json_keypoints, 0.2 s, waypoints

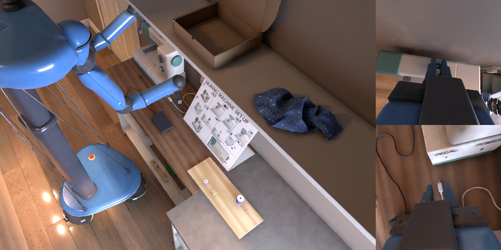R 523 -281 847, 19 46 -87, 93 -37 1, 29. L 729 -91 1126, 66 -26 -71, -36 -93 0, 14. Base. Camera -403 -1063 2168, 48 34 -81, 57 -82 0
{"right": {"points": [500.5, -336.6, 951.3, 500.6, -271.9, 847.3, 546.2, -290.2, 847.6]}, "left": {"points": [650.1, -60.6, 1211.0, 723.2, -107.1, 1126.3, 735.4, -75.3, 1126.2]}, "base": [0.0, 0.0, 0.000]}

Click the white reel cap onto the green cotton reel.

{"right": {"points": [500.4, -336.6, 951.2, 500.4, -271.9, 847.2, 546.1, -290.2, 847.4]}, "left": {"points": [651.0, -60.9, 1214.7, 726.0, -100.8, 1129.4, 733.3, -81.9, 1129.4]}, "base": [-0.1, -0.1, 0.000]}
